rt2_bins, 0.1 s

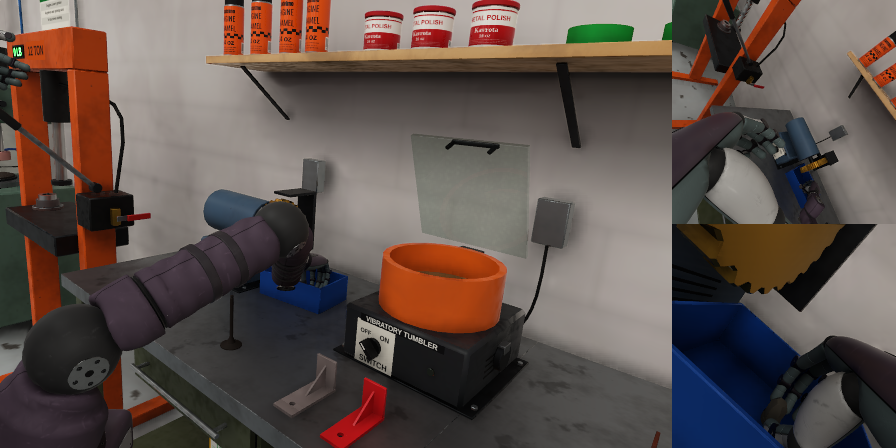R 779 -528 28, 31 -18 -93, 83 -42 36, 15, tips 15 26 139, 22 58 140, 4 54 140, -12 51 136, -27 53 121. L 374 25 603, 27 -92 -29, -87 -36 34, 114, tips 15 24 137, 21 -109 141, 4 -109 141, -13 -110 136, -28 -111 118. Camera -522 -483 547, 97 -8 -24, -6 -100 7

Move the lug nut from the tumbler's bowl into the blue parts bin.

0 128 128 128 128 128 128 224 127 123 129 129 131 129 128 130 129 128 129 128 128 129 128 128 128 128 128 128 128 0 128 128 128 128 128 128 128 128 128 128 128 128 128 128 128
